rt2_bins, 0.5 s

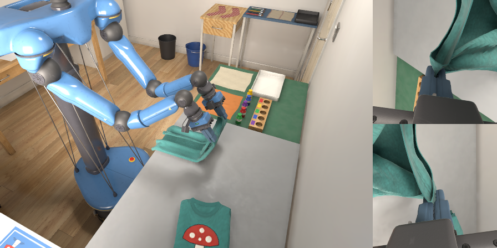R 746 -47 184, 62 0 -79, 79 0 62, 6. L 748 116 183, 62 0 -79, -79 0 -62, 4. Base. Camera 934 -771 958, -29 67 -68, 92 40 1

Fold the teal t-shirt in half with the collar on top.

0 89 127 143 127 114 128 255 88 127 143 128 113 128 255 128 128 128
